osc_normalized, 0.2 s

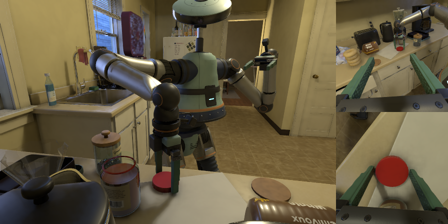R 408 -446 24, -2 0 -100, 100 -9 -2, 80. L 311 79 295, 28 -94 -20, -96 -28 -3, 80. Camera 776 -688 348, -79 53 -29, 56 83 0

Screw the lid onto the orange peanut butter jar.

[-0.003, 0.002, -0.006, 0.000, 0.000, 0.000, -0.99, 0.000, 0.000, 0.000, 0.000, 0.000, 0.000, -1.00]
